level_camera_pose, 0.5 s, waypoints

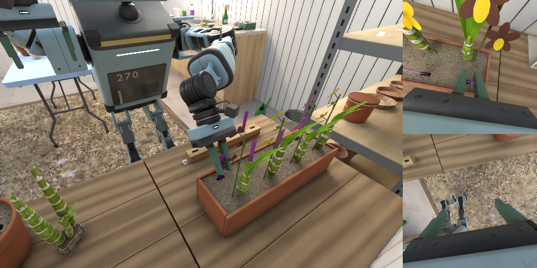R -404 146 519, 0 100 0, -84 0 -54, 110. L 58 362 336, 31 80 -51, -85 0 -52, 17. Base. Camera 501, 0 60 80, 100 0 0
R399537380500600500416500446110 L514591334531580449415500448017 B500500500

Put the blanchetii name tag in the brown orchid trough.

L514591334531580449415500448032
